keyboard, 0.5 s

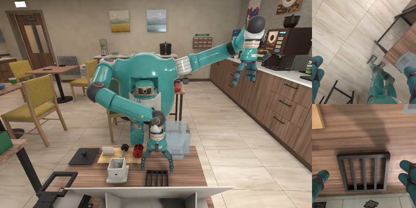R -5 549 518, -1 98 -19, 100 1 -3, 114, tips 0 -66 146, 12 65 147, -12 65 147. L 417 197 708, 0 100 0, -83 0 -56, 126, tips 0 75 145, 12 -74 147, -12 -74 147. Base. Camera 601, -1 41 91, 100 2 0

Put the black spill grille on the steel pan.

R> f31 w1 x1 thumb 0 2 0 index 0 -2 0 middle 0 -2 0
